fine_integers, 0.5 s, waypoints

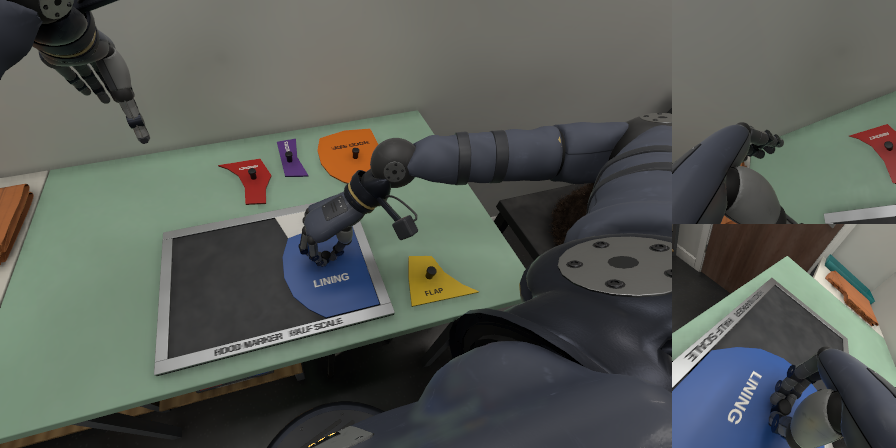R 385 -190 35, -1 6 -100, 30 95 6, 6, tips 15 34 124, 23 54 124, 6 57 124, -10 43 56, -22 42 51. L 611 -9 279, 0 0 -100, -100 0 0, 96, tips 15 12 123, 21 -106 124, 4 -106 125, -13 -107 122, -28 -104 102. Camera 112 -40 562, 50 -32 -81, -53 -85 0
38517,-18961,3487,-4668,-30827,-967,637,1502,3413,12359,2320,5392,12436,582,5707,12441,-1047,4301,5569,-2200,4179,5056,61097,-932,27944,22214,-22207,-10,9600,1508,1197,12309,2108,-10568,12423,400,-10622,12529,-1252,-10688,12155,-2813,-10440,10220

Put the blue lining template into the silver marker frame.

38258,-19123,2992,-4647,-30569,-866,0,1487,4177,12179,2320,5092,12436,570,5256,12256,-1069,4332,5549,-2160,4176,5052,61085,-910,27952,22214,-22207,0,9600,1508,1197,12309,2107,-10568,12423,400,-10622,12529,-1252,-10688,12155,-2813,-10440,10220
